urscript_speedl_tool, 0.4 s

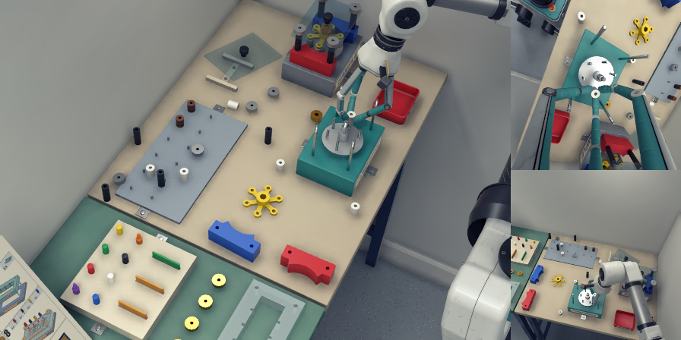R 249 1337 1165, -23 97 -8, -83 -15 53, 12, tips 0 -13 198, 9 6 198, -12 6 199. Base. Camera 1439, 3 80 60, 100 -4 0

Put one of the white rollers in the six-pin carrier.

speedl(in_tool([-0.006, -0.006, 0.038, 0.00, 0.00, 0.00]), a=5)
rq_move(255)
set_thumb([0.000, 0.000, 0.000])
set_index([0.000, 0.000, 0.000])
set_middle([0.000, 0.000, 0.000])
set_base([0.000, 0.000, 0.000])
